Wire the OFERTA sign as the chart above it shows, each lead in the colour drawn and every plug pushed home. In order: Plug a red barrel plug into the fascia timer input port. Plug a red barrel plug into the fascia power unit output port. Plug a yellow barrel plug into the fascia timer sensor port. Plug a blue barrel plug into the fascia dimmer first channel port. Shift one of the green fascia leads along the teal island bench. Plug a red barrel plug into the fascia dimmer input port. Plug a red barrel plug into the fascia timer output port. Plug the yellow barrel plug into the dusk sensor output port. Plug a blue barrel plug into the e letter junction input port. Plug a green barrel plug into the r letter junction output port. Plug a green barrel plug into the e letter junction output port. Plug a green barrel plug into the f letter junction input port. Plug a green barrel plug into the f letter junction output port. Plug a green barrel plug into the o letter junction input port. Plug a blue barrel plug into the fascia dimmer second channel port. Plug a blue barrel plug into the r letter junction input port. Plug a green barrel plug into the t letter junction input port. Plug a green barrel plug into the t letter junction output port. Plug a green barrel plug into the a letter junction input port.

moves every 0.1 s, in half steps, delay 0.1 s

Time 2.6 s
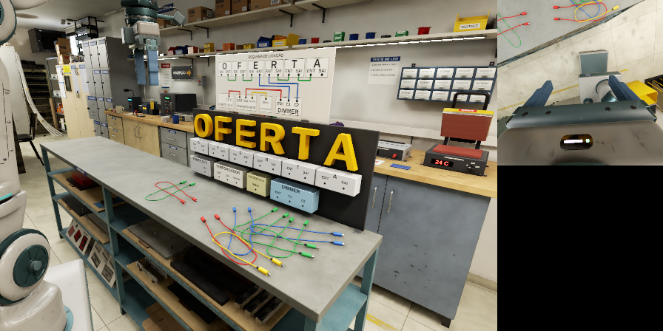C517 R438505427500600499555499416110e403479353

hold
B500500503
B500500510
B500500522
B500500534
B500500545
R498500502 B500500554
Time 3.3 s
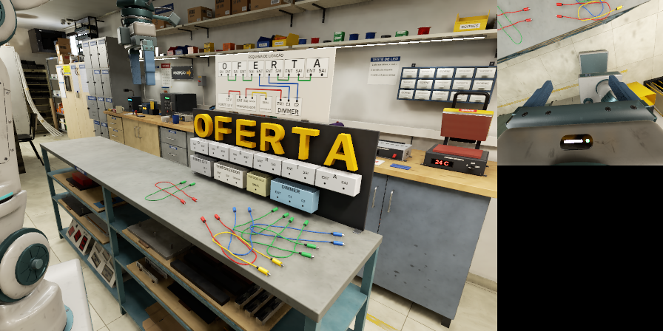C517 R433505430500600499560499420110e401479355

B500500563
B500500570
B500500576
B500500581
B500500585
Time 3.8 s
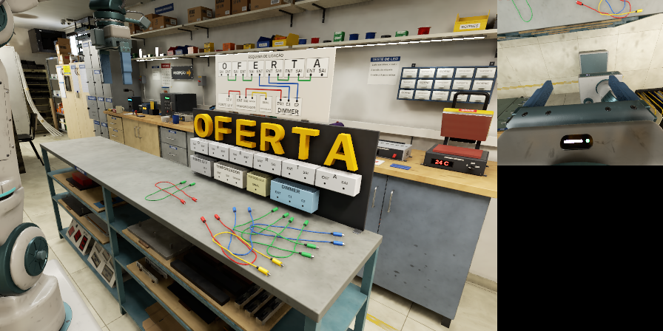C517 R410505438501600499577499436110e397479358

B500500587
B500500588
B500500587
B500500584
B500500580
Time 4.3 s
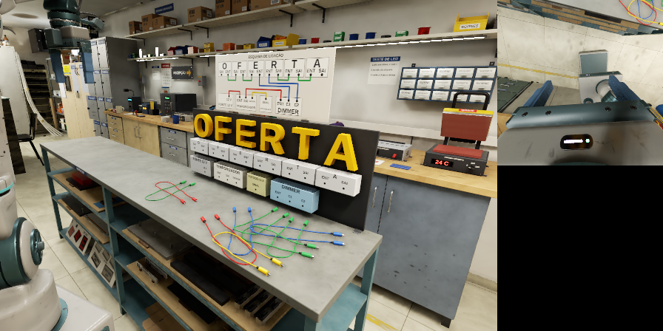C517 R379505441501600499592499462110e390479360

B500500574
B500500568
B500500559
B500500550
B500500540
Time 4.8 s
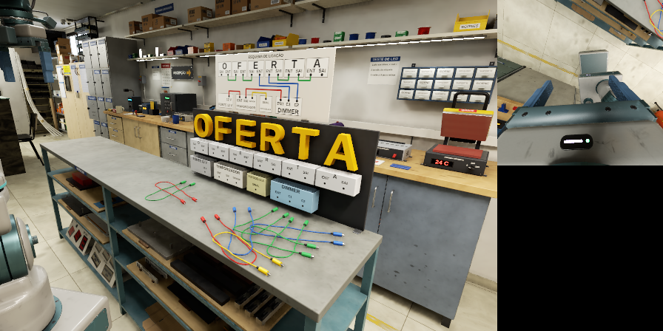C517 R354505436501600500599499485110e385479361

B500500529
R502500500 B500500518
B502500507
R504500501 B511500501
B526500499
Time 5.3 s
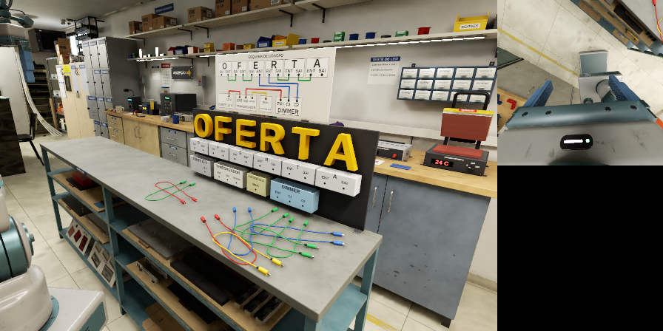C517 R347505434501600500600499492110e384479362

B542500499
B552500500
B555500500
B549500500
B536500500
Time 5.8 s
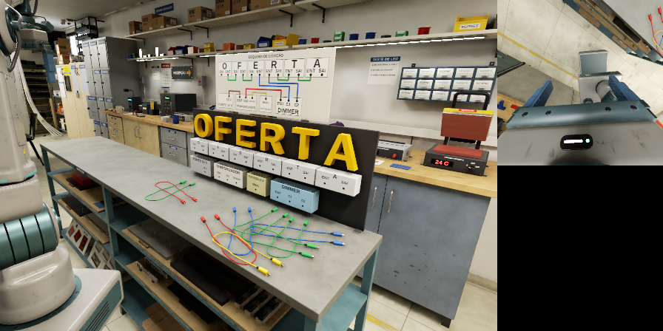C517 R349505456501600500600499492110e386479385

B519500500
B507500495
B504500484
B508500469
B514499454
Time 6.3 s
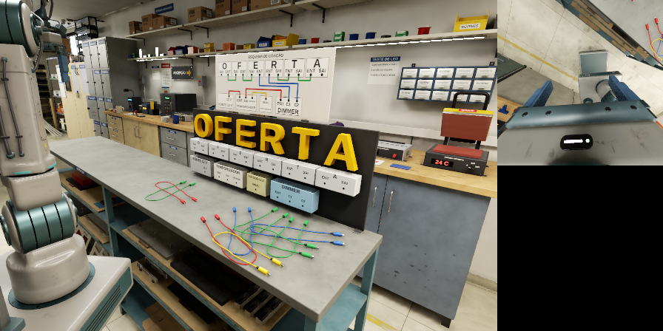C517 R352505465501600500599499490110e387479392

B518499442
B521499433
R504500501 B524498427
B526498421
R504500503 B527498418
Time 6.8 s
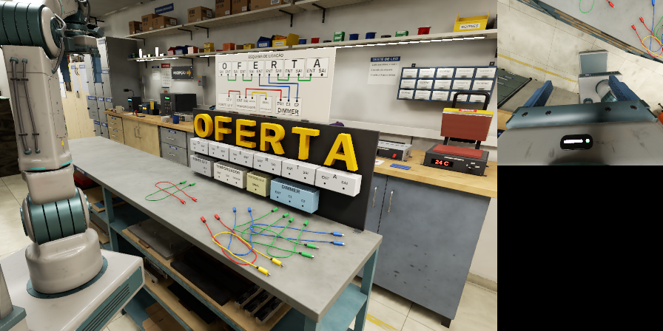C517 R377505480501600499595499468110e395479402

B526498420
B525498422
B523498427
B521498435
B518499446
